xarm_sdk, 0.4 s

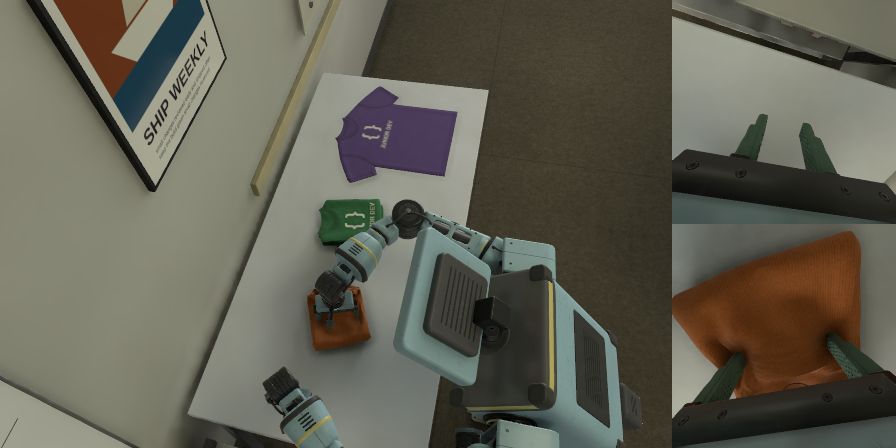R 595 -119 23, 1 1 -100, 96 28 1, 106. L 649 191 96, 1 -4 -100, 100 -1 2, 43. Base. Camera 298 553 1638, 19 -52 -83, -98 -19 -10
right.set_servo_cartesian([594.9, -119.4, 22.7, 179.5, -0.2, 106.4])
right.set_gripper_position(818)
left.set_servo_cartesian([649.4, 190.9, 96.4, 179.1, 2.4, 89.3])
left.set_gripper_position(332)
base.move(0.0, 0.0, 0.0)

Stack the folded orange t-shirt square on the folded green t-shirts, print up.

right.set_servo_cartesian([589.2, -128.6, 20.9, 179.5, -0.2, 96.5])
left.set_servo_cartesian([649.5, 190.8, 96.3, 179.1, 2.4, 89.3])
